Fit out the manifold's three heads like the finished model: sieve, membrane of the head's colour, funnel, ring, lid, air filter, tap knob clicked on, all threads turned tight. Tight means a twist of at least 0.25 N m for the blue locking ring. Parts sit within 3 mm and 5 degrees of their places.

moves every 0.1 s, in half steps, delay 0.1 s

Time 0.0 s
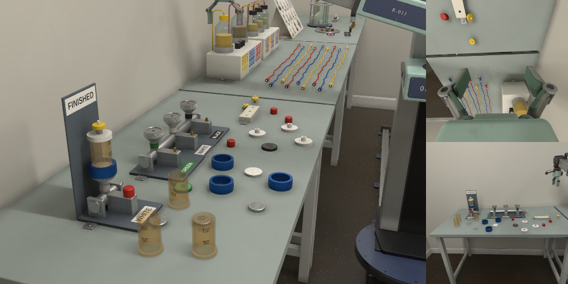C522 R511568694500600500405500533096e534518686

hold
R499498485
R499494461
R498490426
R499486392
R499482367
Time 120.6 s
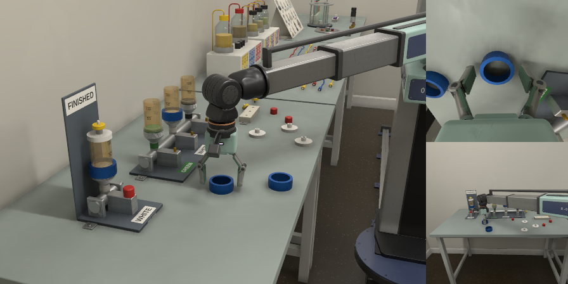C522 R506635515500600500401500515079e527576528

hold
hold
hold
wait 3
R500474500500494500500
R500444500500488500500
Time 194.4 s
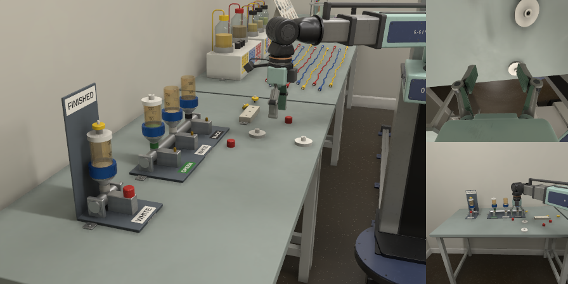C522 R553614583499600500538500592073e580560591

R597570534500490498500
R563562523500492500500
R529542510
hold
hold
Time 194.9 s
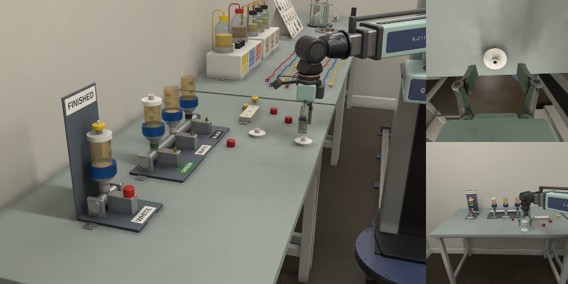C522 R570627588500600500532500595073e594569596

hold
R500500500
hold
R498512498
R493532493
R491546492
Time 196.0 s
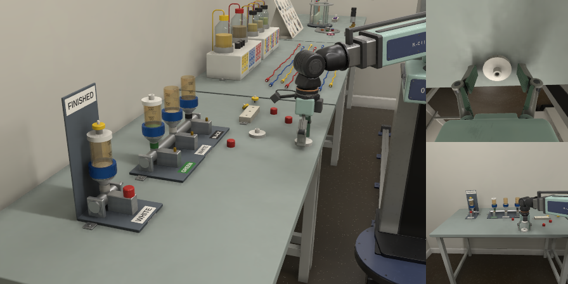C522 R569636587500600500532500595073e592576595

R500500500500500500475
hold
R500502500
hold
hold
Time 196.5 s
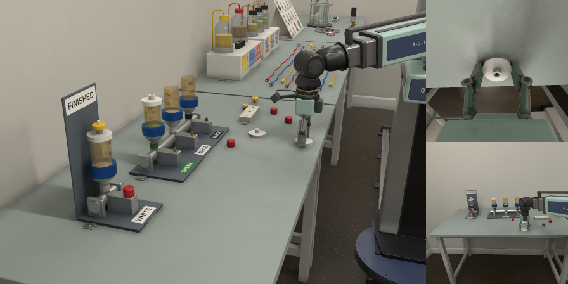C522 R569636587500600500532500595051e592576595

hold
R500476500
R496450499
R484416499
R466398497
R440396494
R420404494
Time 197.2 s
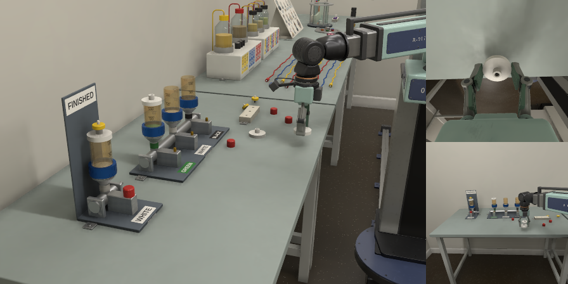C522 R565622587500600500532500595051e588563595

R400420492
R386432489
R378444487
R376450489
R373454491
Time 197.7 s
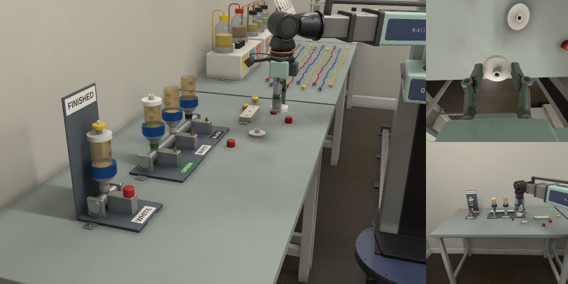C522 R543607585500600500532500595051e565551591

R373454491
R374454489
R376454487
R376454489
R376454489
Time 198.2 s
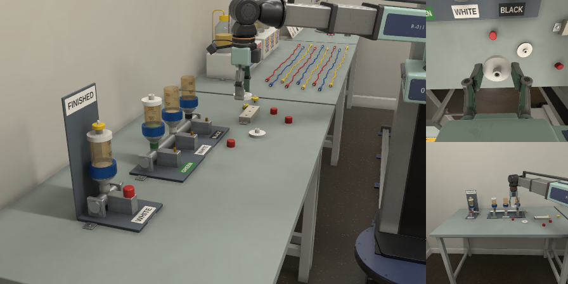C522 R517597583500600500532500595051e538542588

R376454489
R376454489
R376454489
R376456489
R380468490
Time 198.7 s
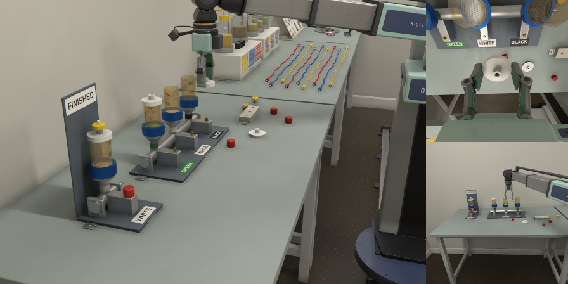C522 R490587580500600500532500595051e511533586

R390484490
R418508493
R450528496
R480528498
hold
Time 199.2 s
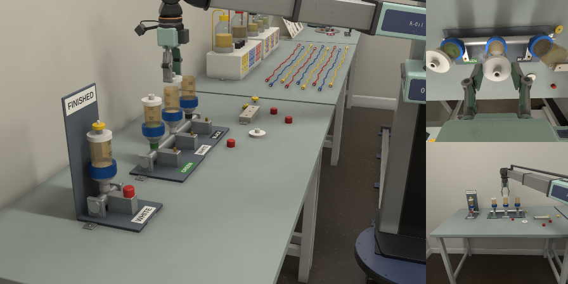C522 R472586579500600500532500595051e495534584

R500504500
hold
hold
R498506500
R498512500
R498516500
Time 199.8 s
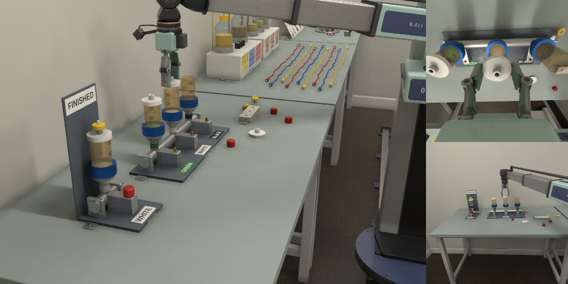C522 R471588579500600500532500595051e495535584

R500516500
R500518500
R500518500
R500514500
hold
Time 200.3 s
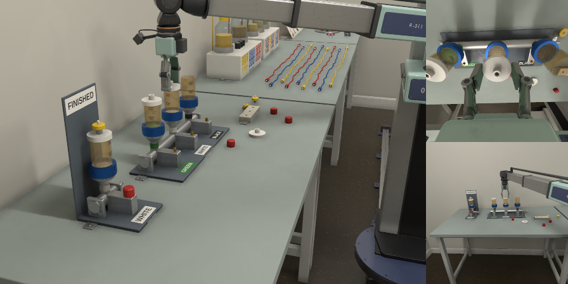C522 R471591579500600500532500595052e495538584

hold
R498496500
R498484500
R498476500
R498474500
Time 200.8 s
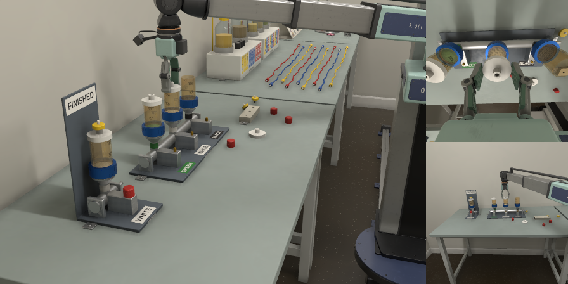C522 R471591579500600500532500595051e495536584

R500482500
hold
hold
hold
R500506500
R502512500
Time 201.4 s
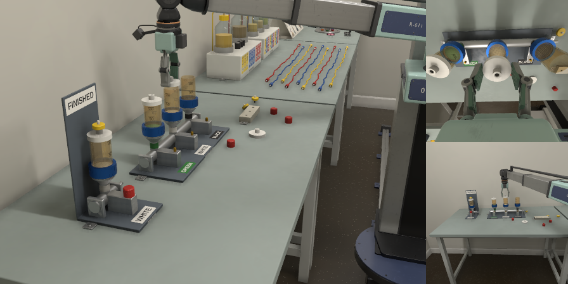C522 R471588579500600500532500595051e495534584

R502516500
R500516500
R500516500
R500518500
hold
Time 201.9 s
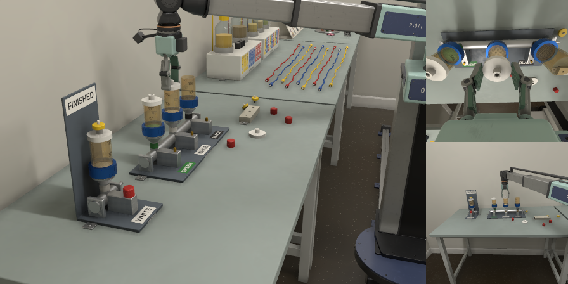C522 R471591579500600500532500595051e496537584

R500508498
hold
hold
R500502500500500500513
hold
hold
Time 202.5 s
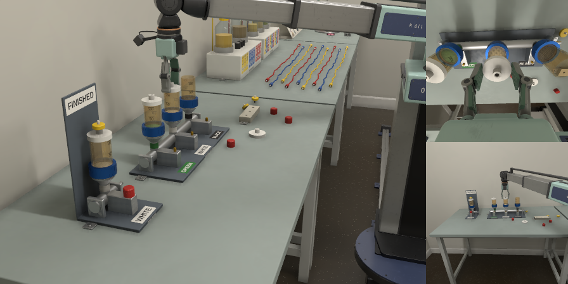C522 R471592579500600500532500595059e496538584

R500500500
hold
hold
R500476500
R502452500500500500508
R515438505
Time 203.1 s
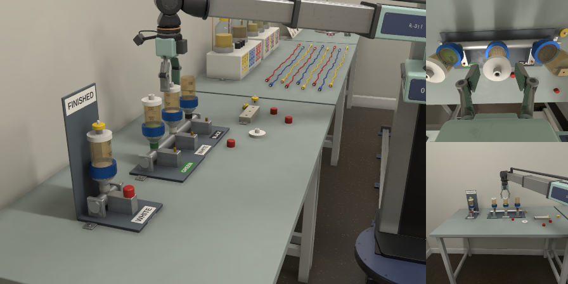C522 R471589579500600500532500595066e496535584

R534446513
R564478525
R590514537
R609548545
R617570548
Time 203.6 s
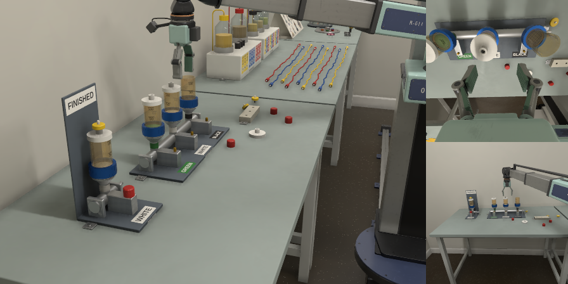C522 R485586584500600500532500595072e509533589

R621582549
R621586547
R621586547
R621586549
R619584549
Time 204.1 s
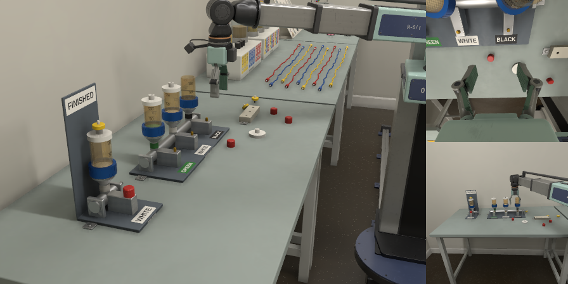C522 R510604594500600500532500595072e535549599

R619586547
R610588543
R596588538
R570580528
R543566517
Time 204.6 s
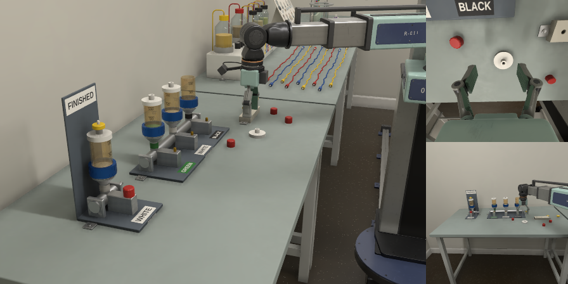C522 R533622603500600500532500595072e557565607

R519540508
R507520504
hold
hold
hold
R500522498
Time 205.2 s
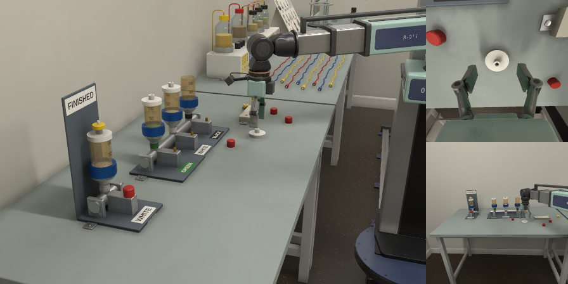C522 R535628604500600500532500595072e560569608

R500542498
R500552498
R500544500
R502528500
hold
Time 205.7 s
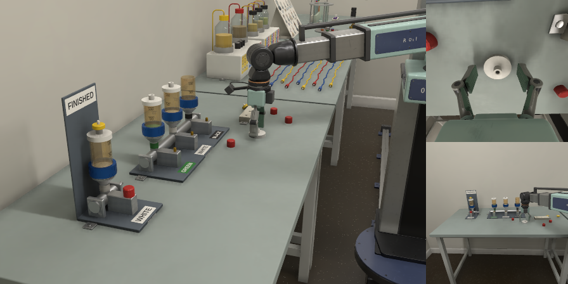C522 R535636604500600500532500595072e560576608

hold
hold
R498500500500500500475
hold
hold
R500500500
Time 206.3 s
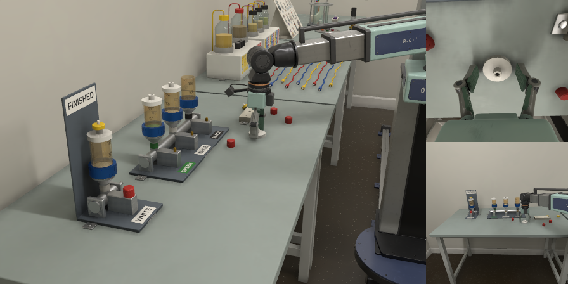C522 R535636604500600500532500595051e560577608

hold
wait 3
R500476500
R500446500
R494410501
R485388501
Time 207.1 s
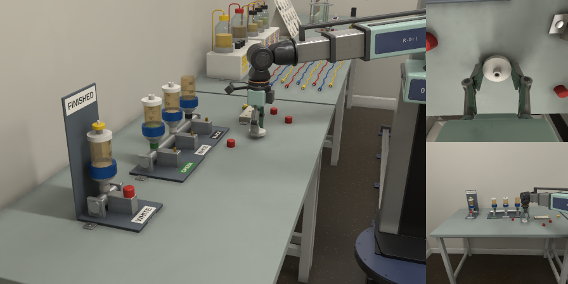C522 R535631604500600500532500595051e560570608

R469376504
R452376505
R432384505
R415394505
R401406506
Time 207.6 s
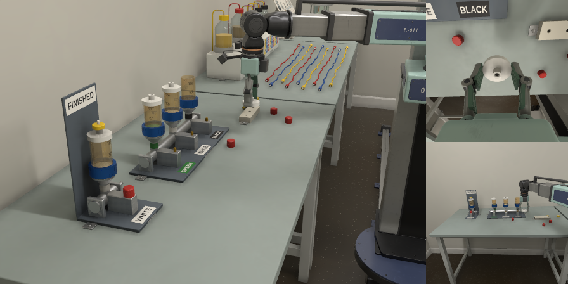C522 R526606605500600500532500595051e549549608

R390416508
R386424509
R383428511
R382432511
R380438508
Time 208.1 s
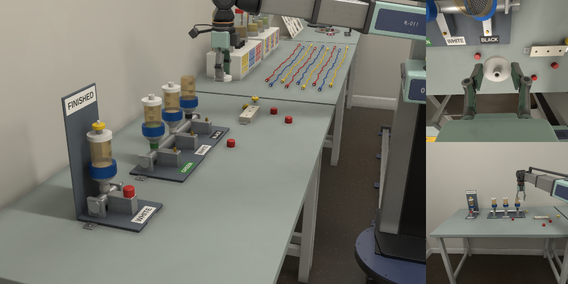C522 R503589607500600500532500595051e525534609

R386460508
R399486506
R431518506
R460540504
R485536503
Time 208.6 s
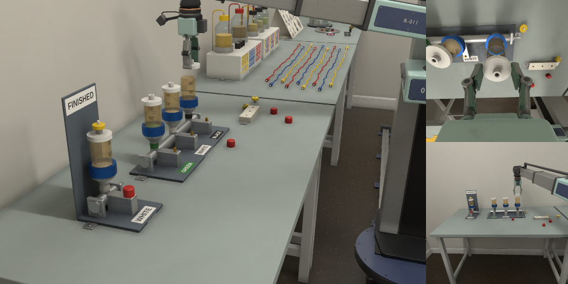C522 R482584608500600500532500595051e506532610

R496522501
hold
hold
hold
R500506498
R500512498
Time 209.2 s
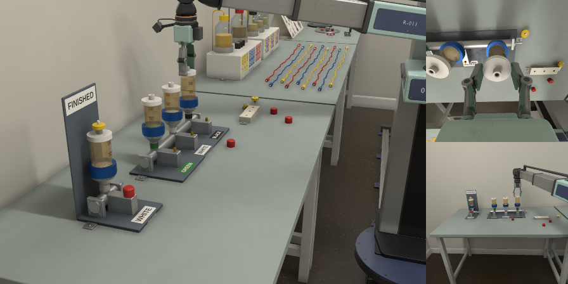C522 R481588608500600500532500595051e506535610

R500516498
R500516500
R500516500
R500516500
R498514500
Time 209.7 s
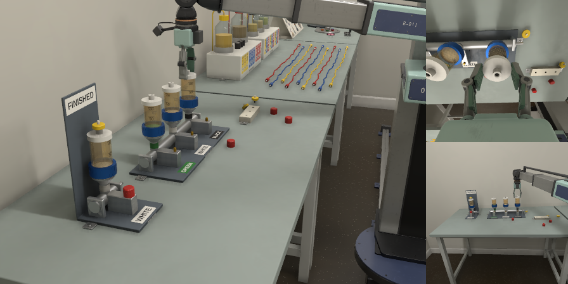C522 R481591608500600500532500595051e506538610

hold
R498504500
hold
hold
R498500500
hold
hold
hold
R500500500
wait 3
R500500500500500500513
R498502500
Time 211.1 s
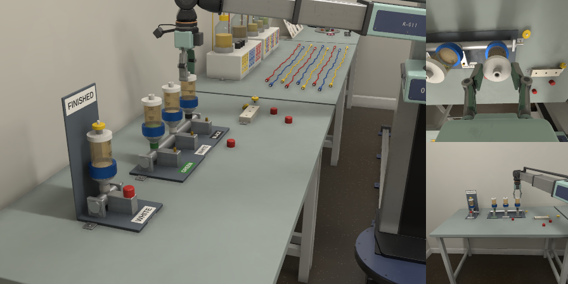C522 R481592608500600500532500595051e506538610

hold
hold
hold
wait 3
R500476500
R500452502500494500483
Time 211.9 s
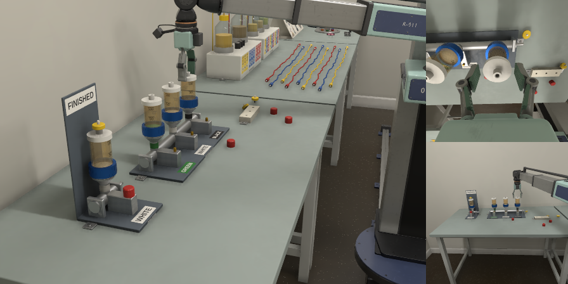C522 R481592608500600500532500595064e506538610

R501430516500476500500
R503428537500454500500
R506454571500426500500
R507492595500404500500
R508534604500388498500
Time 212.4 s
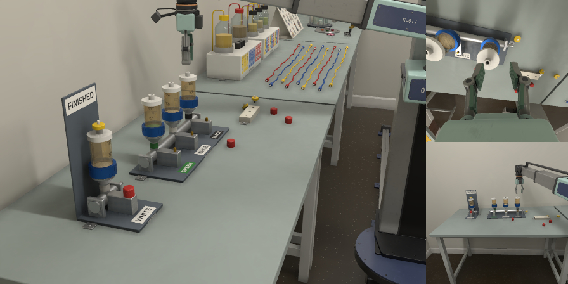C522 R482580618500600500495500600047e507528619

R508564593500378498500
R506586573500374500500
R504600552500372500500
R502612531500372500500
R500620518502372500500
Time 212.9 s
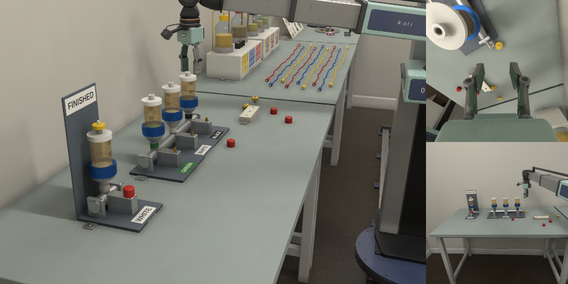C522 R483598633500600499418501558047e508544632

R500626508500378500500
R501626504500388500500
R502610500500412500500
R502584500500438502500
R500550500500466502500
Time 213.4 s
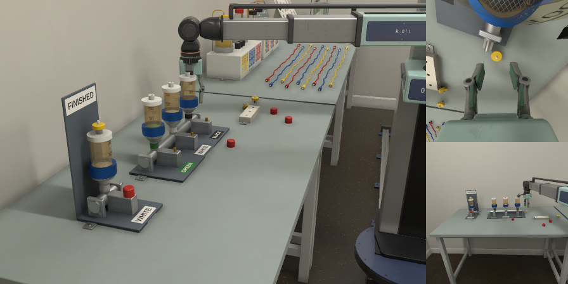C522 R483622634500600500401500487047e508565633

R500522500
hold
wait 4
R500500498
hold
hold
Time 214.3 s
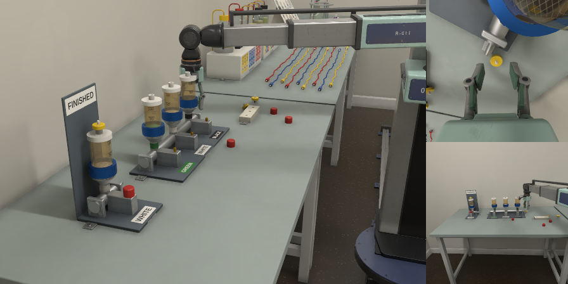C522 R483625634500600500402500481047e508568633

R500522500
R500542500
R502552500
R500544500
R500526500
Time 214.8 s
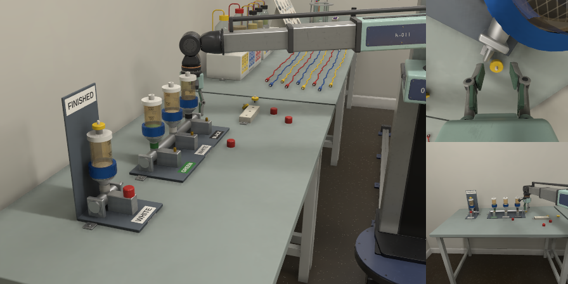C522 R483632634500600500402500481047e508574633

R500514500
hold
hold
R500500500500500500474
hold
hold
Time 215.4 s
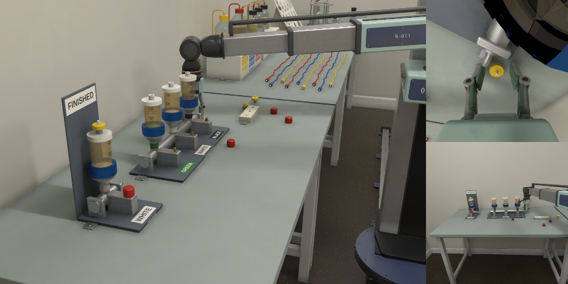C522 R483634634500600500402500481046e508575633

hold
hold
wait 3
R500476500500502500500
R500450500500506500500
R502414500500514500500
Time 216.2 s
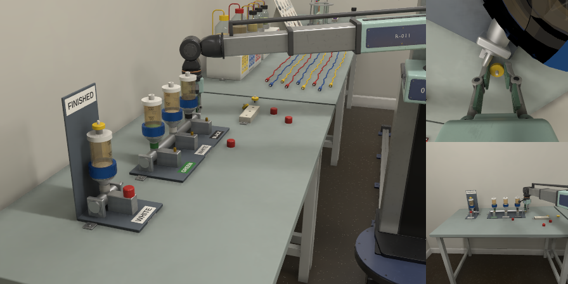C522 R483632634500600500402500481025e508572633

R504392499500524500500
R509376494500532500500
R518372489500538500500
R533376480500544498500
R548382473500548498500
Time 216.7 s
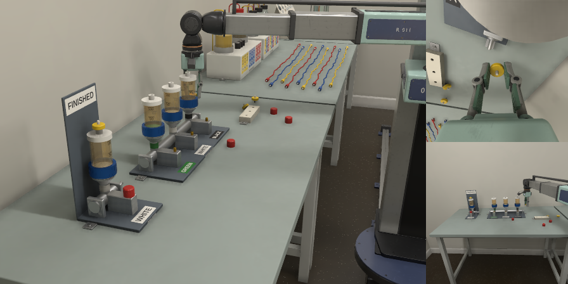C522 R485609633500600500400500501025e511551632

R565394462500550500500
R577404454500552500500
R586416448500554500500
R591422445500556498500
R587424442500556498500
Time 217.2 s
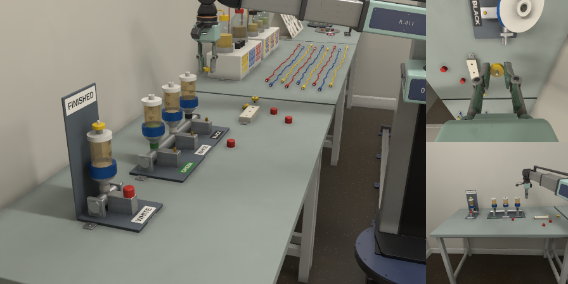C522 R500587624500600500408500538025e527533623

R576424438500556500500
R538424442500552500500
R494428448498548500500
R440440461498546500500
R402456470498548500500
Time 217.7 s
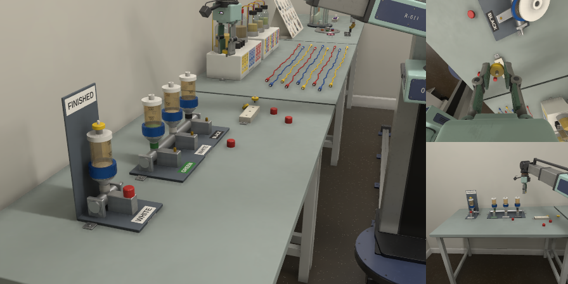C522 R509571612500600500429500570025e532520613

R380478480500546500500
R374502487500544500500
R392538490500540500500
R418568493500534500500
R452580496500524500500
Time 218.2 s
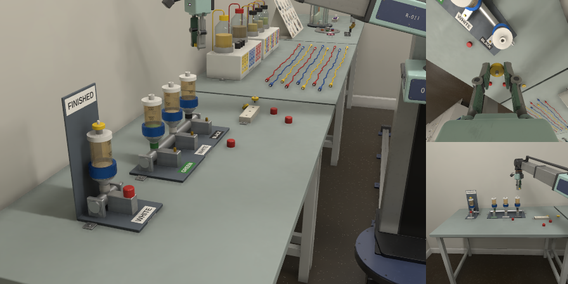C522 R486570608501600500455500589025e508521610

R476572499500516502500
R492546500
hold
hold
hold
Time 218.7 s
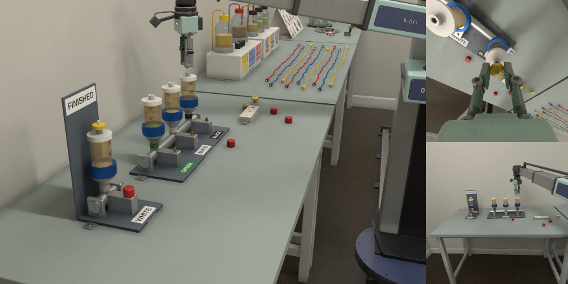C522 R481582608500600500464500593025e506529610

R500506500
R500512500
R500516500
R500516500
R500522500
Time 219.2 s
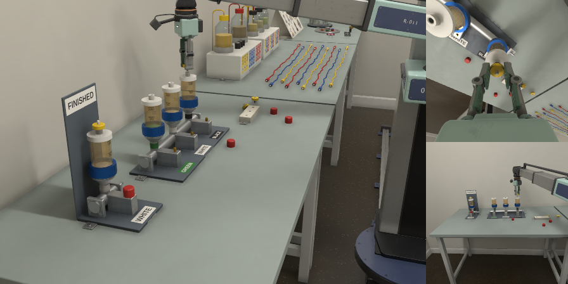C522 R481584608500600500464500593025e506531610

R500526500
R500522500
hold
hold
R500502500
hold
